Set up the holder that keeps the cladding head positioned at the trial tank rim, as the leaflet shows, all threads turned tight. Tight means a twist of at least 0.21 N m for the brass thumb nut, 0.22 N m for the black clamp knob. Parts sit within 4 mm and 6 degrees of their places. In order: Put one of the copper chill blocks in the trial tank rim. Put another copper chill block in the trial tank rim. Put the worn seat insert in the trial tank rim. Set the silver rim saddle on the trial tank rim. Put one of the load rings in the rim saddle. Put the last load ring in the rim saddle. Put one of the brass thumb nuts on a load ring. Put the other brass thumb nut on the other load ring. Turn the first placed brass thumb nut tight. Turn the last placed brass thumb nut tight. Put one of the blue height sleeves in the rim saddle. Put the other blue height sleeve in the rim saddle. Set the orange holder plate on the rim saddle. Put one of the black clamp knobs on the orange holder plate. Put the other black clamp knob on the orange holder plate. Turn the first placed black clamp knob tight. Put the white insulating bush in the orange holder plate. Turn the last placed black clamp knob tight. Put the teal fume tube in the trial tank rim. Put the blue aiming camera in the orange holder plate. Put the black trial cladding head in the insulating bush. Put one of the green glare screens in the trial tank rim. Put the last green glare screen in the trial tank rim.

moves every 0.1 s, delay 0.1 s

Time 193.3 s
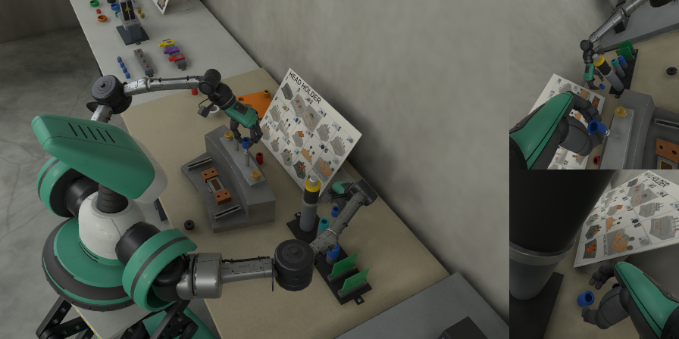C548 R569781465500600500480500598042t515518625i524575625m507575625r490540566l479539559e524725378 L495731490503600500406503533018t515470624i524439625m506435625r490457556l478458551e391703516

R499511500t500510500i500491500m500492500 L500509500e497501502
R499507499t500513500i500488500m500489500 L499510500
R500503499t500512500i500487500m500488500 L499508500
Rt501503499i500498499m500499499 L500507500
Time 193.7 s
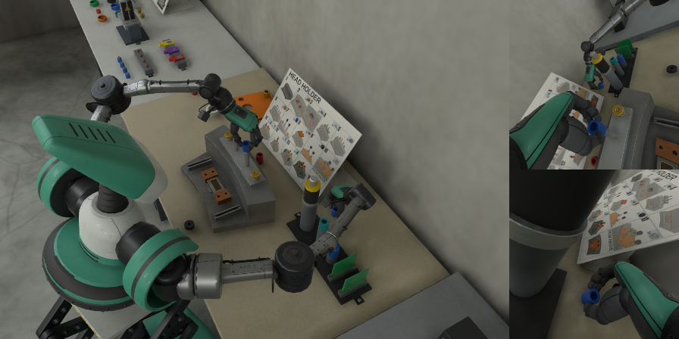C548 R569784465500600500480500598022t515528625i524564626m507566626r490540566l479539559e524727378 L495734490503600500406503533018t515470624i524439625m506435625r490457556l478458551e390703516

R500500500t502515495i499495498m499494497r500501498l500500499 L500505500
Rt503529488i498489495m499489494r500500497l500500497 L500505500
Rt504533485i497484494m499484493r500500497l501500497 L500505500
Rt503531486r500500497 L500505500
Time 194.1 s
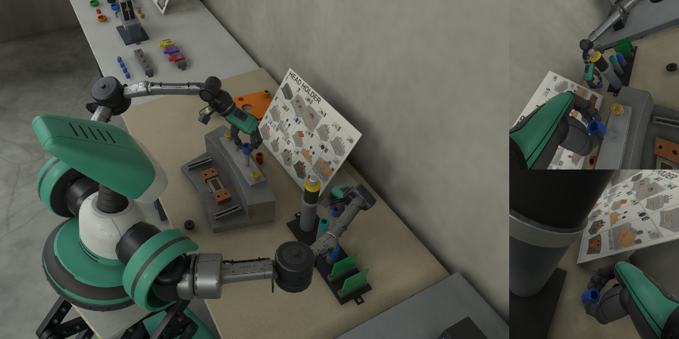C548 R569784465500600500480500598019t515532623i524564625m506567625r490540563l479540557e524727378 L495737490503600500406503533018t515470624i524439625m506435625r490457556l478458551e390704517

Rt503532486i497482494m499482493r500500497l501501498 L500503500
Rt503531486r500500497l500500498
Rr500500497l500500498 L499500499
Rt504532486r500501497l500500498 Lt502480493i498511496m500513494r500500499l500500499
